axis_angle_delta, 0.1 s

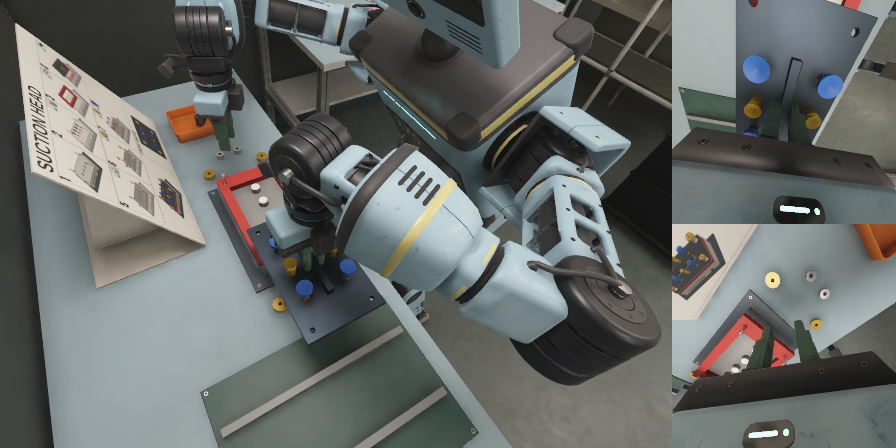R 505 -156 109, 0 0 -100, -52 -85 0, 30. L 488 180 117, 0 1 -100, -100 -1 0, 12. Base. Camera 627 440 589, -34 -50 -79, -86 50 6

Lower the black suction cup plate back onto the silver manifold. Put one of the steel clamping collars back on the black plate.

right position: 0.4 -4.1 -0.3; rotation: -0.03 0.00 1.00 17.5
left position: 0.0 -5.2 0.2; rotation: -0.74 -0.25 -0.63 0.1; gripper: 0.0
base: 0.0 0.0 0.0
